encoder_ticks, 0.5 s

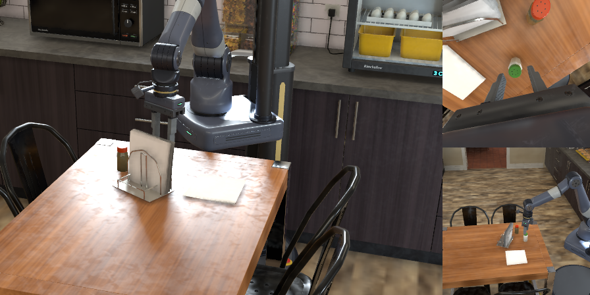R joints -50 36 79 -1 62 26, 377 379 93, 4 2 -100, 42 -91 0, 46. Torso joints 446. Camera 1037 2112 846, -40 -83 -39, -91 42 3
1473,2462,2944,2034,2758,2347,46,446

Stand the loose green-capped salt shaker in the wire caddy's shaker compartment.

1468,2487,2954,2027,2723,2356,40,446
